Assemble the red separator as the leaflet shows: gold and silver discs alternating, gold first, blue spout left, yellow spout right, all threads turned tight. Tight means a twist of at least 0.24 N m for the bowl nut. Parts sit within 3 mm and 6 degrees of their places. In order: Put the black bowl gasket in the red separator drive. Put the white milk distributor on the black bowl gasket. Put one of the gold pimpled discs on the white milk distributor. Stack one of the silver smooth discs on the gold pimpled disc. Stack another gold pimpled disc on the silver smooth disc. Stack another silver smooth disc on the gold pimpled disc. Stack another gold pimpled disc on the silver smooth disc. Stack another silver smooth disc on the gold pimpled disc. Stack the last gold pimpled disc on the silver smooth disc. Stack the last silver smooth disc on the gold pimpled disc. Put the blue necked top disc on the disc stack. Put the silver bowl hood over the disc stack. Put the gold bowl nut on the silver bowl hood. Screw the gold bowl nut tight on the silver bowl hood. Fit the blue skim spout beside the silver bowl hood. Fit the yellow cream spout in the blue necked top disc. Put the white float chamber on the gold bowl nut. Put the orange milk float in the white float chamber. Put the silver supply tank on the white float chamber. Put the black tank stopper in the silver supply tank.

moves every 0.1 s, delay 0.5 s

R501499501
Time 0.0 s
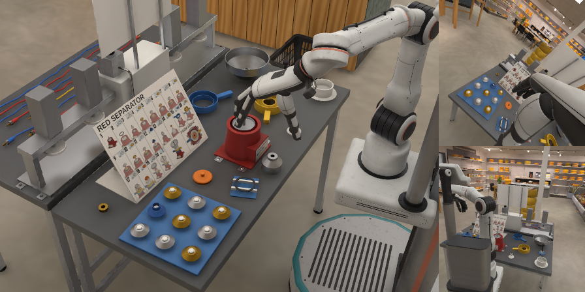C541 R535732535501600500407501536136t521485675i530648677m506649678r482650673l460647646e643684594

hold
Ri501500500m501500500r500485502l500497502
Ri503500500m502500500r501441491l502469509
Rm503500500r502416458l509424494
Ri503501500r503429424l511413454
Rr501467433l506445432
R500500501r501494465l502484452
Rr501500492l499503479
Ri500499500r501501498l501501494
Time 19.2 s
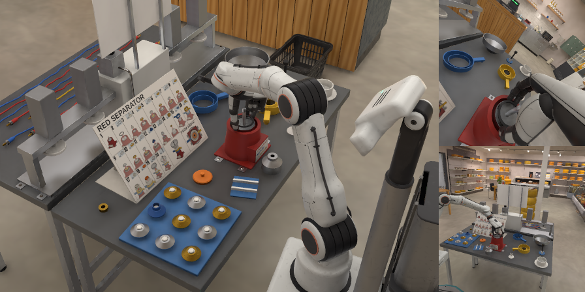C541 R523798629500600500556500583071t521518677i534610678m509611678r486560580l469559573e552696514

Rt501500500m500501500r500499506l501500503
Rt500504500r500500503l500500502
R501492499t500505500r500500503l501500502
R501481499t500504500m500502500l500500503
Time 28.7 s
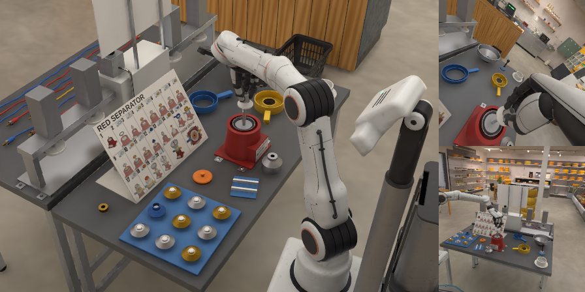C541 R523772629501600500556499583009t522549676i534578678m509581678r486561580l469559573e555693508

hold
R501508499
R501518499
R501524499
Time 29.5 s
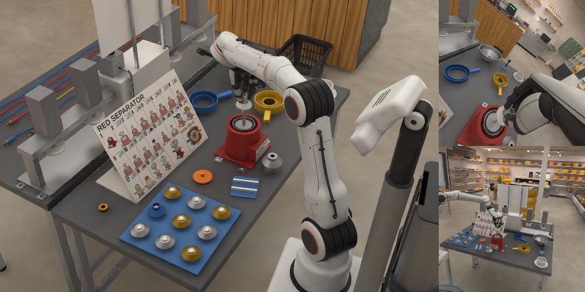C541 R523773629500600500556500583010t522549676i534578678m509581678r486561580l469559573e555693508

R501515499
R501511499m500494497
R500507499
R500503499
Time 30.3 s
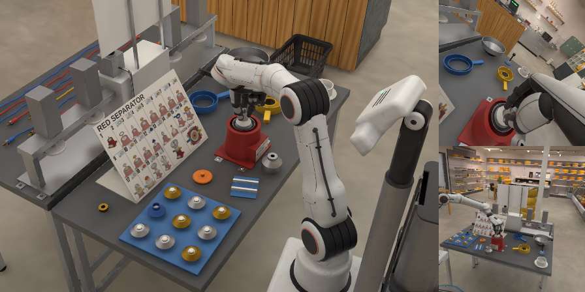C541 R523792629500600500556500583009t522549677i534578678m509581679r486561580l469559573e553695512

hold
Rt500505499i500498500m500497499
Rt500499500i500499500m500499500
Ri500501500m500501500
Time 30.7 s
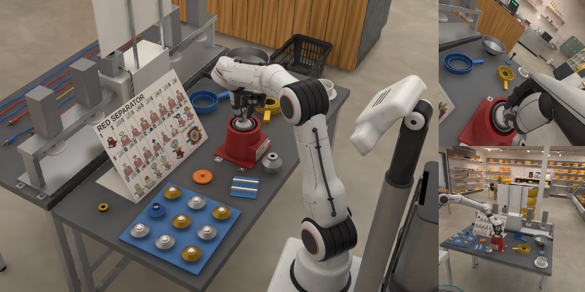C541 R523793629500600500556500583009t522549677i534578678m509581678r486561580l469559573e553695512

Rt500499500i500502500m500502500
Rt500499500i500503500m500503500
Rt500497500i500503500m500503500
Rt500492500i500511500m500509499r500499502l501498503
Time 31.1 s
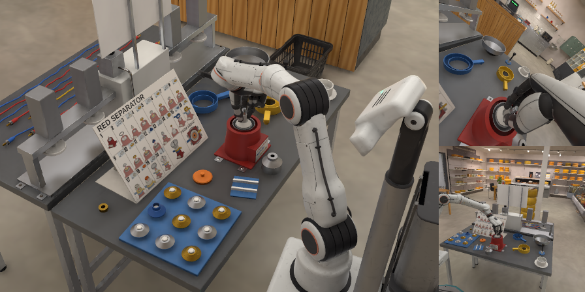C541 R523793629500600500556500583010t522549677i534578678m509582679r486561580l469559573e553695512

Rt500488500i500516500m500513499r500497509l500498504
Rt500485500i500519500m500516500r500499507l501497508
Rt500483500i500518500m500517500r500499504l500499505
Ri500513500m500513500r500500503l500500504
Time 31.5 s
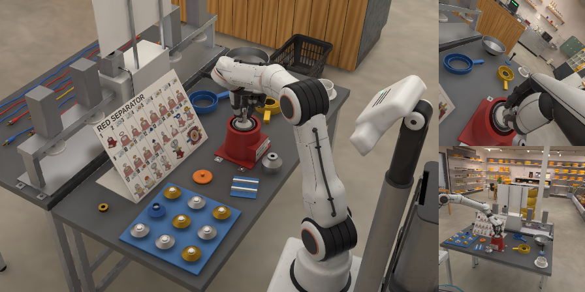C541 R523793629500600500556500583014t522546677i534581678m509584679r486561580l469559573e553695512

Rl500500502
Rt500498500r500500503l501500502
Rr500500503l501500502
Rr500500503l501500502
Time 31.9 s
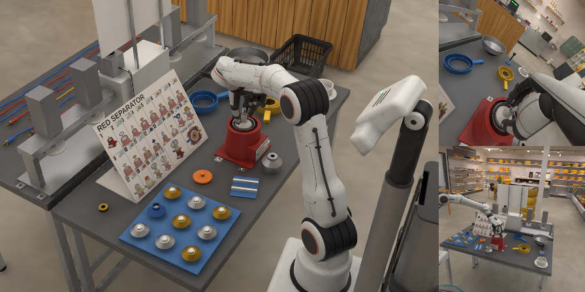C541 R523793629500600500556500583046t522532677i534599678m509600678r486559587l469556579e553695512

hold
Rr500499502l500499501
Rl500499501
R500491499
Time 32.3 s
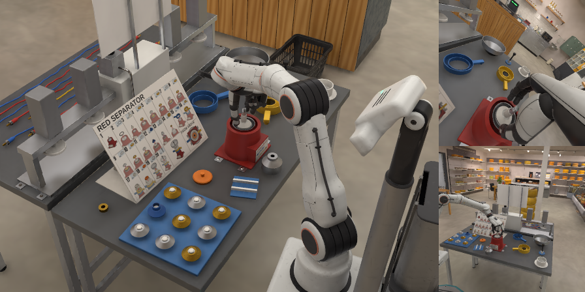C541 R523793629500600500556500583065t522523677i534609678m509610678r486558590l469556582e553695512

R500478498
R498467491500501500500
R496464479500503500500
R492468467500504500500
R490481458500505500500
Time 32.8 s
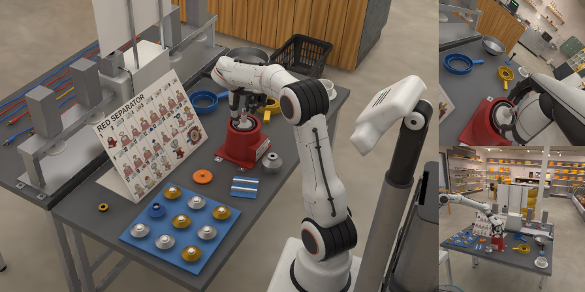C541 R523793629500600500556500583065t522523677i534609678m509610678r486557594l469556584e553695512

R489495453499506500500
R488507452499506500500
R488515453499506499500
R489520454499506499500
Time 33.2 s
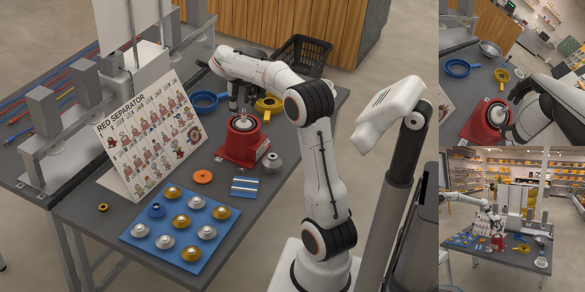C541 R522779623500600501558500581065t522523677i534609678m509610678r486557594l469555584e555692507

R489522455498506500500
R489523456498506500500
R489523456499506500500
R489524456499505500500
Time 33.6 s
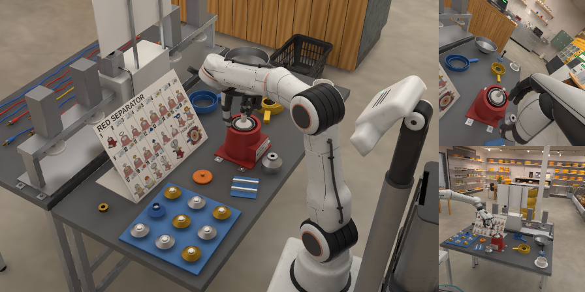C541 R517778603500600501565499576065t522523677i534609678m509610678r486557594l469555584e558688496

R490525457498505500500
R490526458498506500500
R490528457499506501500
R490529458499505501500
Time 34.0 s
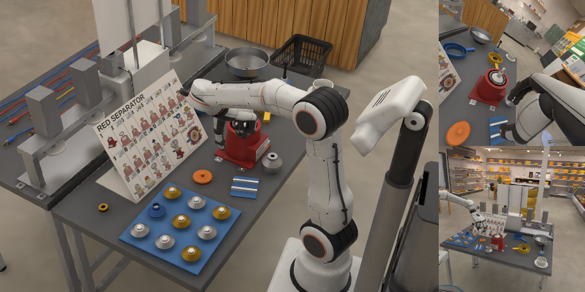C541 R512788584500600501572499570065t522523677i534609678m509610678r486557594l469555584e559687490

R491530459498505500500
R491531460498505500500
R492529467499504500500
R495526475499503501500
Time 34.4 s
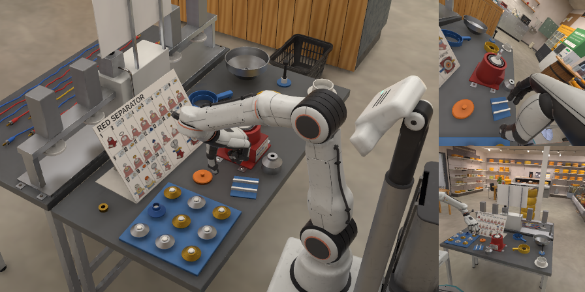C541 R507799566500600501578499563065t522523677i534609678m509610678r486557594l469555584e558686487

R497517485
R500507493
R501501499
R501500501499500500500
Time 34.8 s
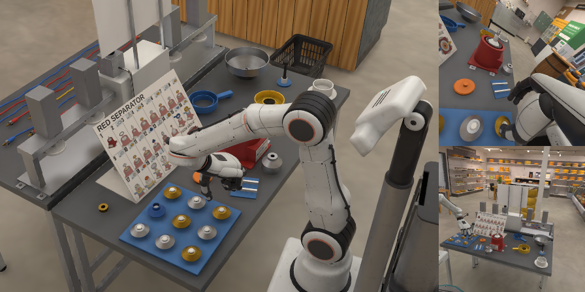C541 R503812548501600501582499557065t522523677i534609678m509610678r486557594l469555584e553687486

hold
hold
hold
hold
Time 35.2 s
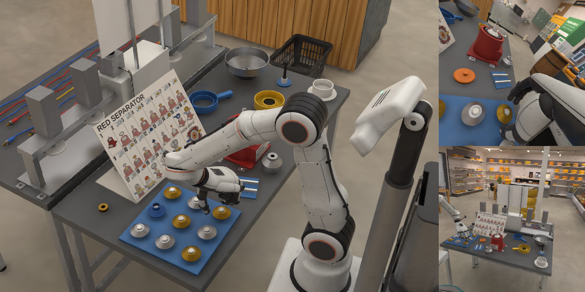C541 R502818543500600501583500555065t522523677i534609678m509610678r486557594l469555584e548688486

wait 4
R505512502
R508523504
R506523503
R503516500
R501508499
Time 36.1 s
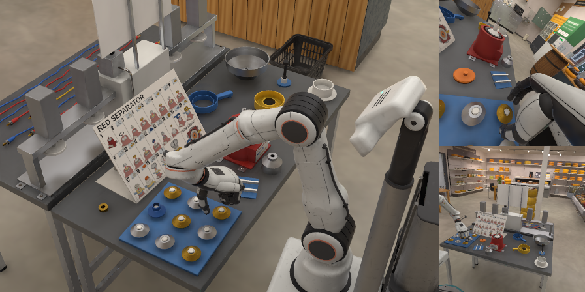C541 R502818543500600500583500555065t522523677i534609678m509610678r486557594l469555584e548688487

hold
hold
Rt500504500i499497500m500497500
R501499500t500506500i499495500m500495500
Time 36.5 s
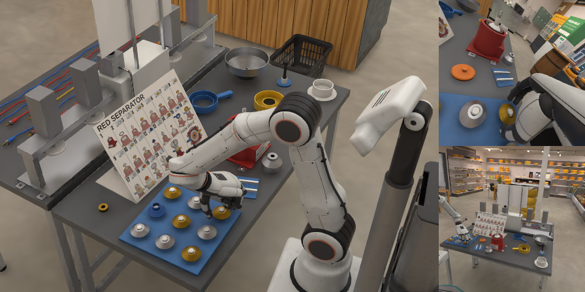C541 R504825544500600500583500555065t522523677i534609678m509610678r486557594l469555584e545690489

Ri500495500m500495500
Rt500505500i500495500m500495500
Rt500500499i500495500m500495500
Ri500499500m500500499
Rt500505499i500499499m500499499r500500499l501500499
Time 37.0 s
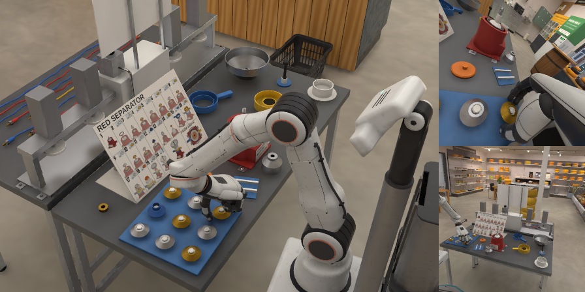C541 R504827544500600500583500555062t522525677i534608678m509608678r486557594l469555584e543690489

Rt500510499i500499499m500499499r500500496l501501496
Rm500497500
Rt500507500i500497500r500500496l501501496
Rt500505499r500500496l501501497
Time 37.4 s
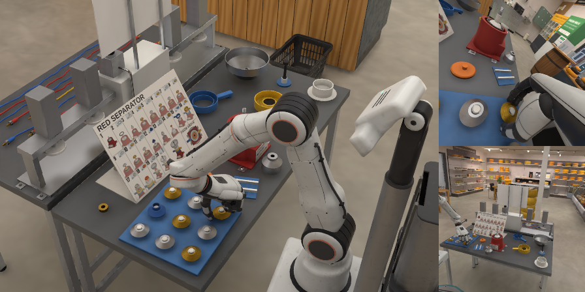C541 R504827544500600500583500555055t522527677i534602678m509603678r486557594l469555584e544690489

Rm500496499r500500496l500501497
Rr500501496l500501497
R501497500r500501496l500501497
R501486501
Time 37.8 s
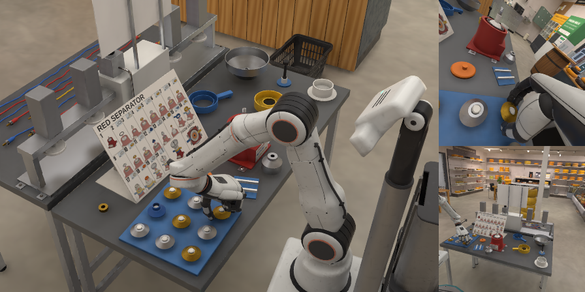C541 R504827544500600500583500555053t522529676i534603678m509605678r486557590l470556581e544690489

R501473504t501506499r499501497l500501498
R503460511500499500500
R505455519500498500500
R508456528500496500500r500502499
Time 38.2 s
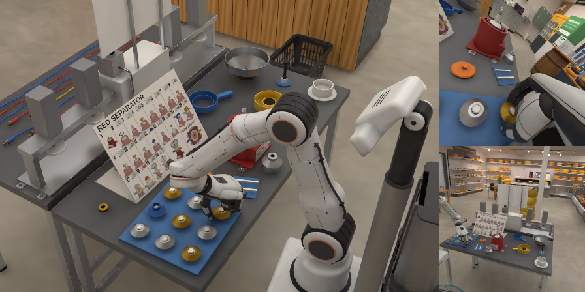C541 R504827544500600500583500555053t521529676i534603678m509604678r486558585l470558577e544690489

R509461536500495499500
R510466542500495499500
R511470546500495499500
R512473547501494499500
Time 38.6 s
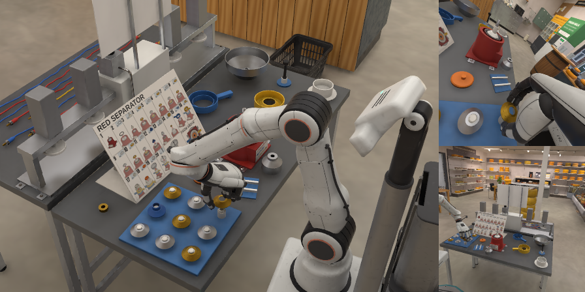C541 R505814547500600500583500556053t522529676i534603678m509604678r486559582l469559574e550688487

R511475547501494499500
R512476548501494500500
R512477549501493500500
R512477550501493499500
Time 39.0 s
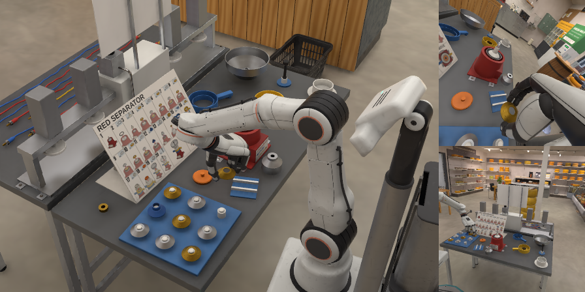C541 R508798563500600499578501562053t522529676i534603678m509604678r486560582l469559574e559686485

R512478550502494499500
R513481550502494500500
R513484551502493500500
R512492552501493500500
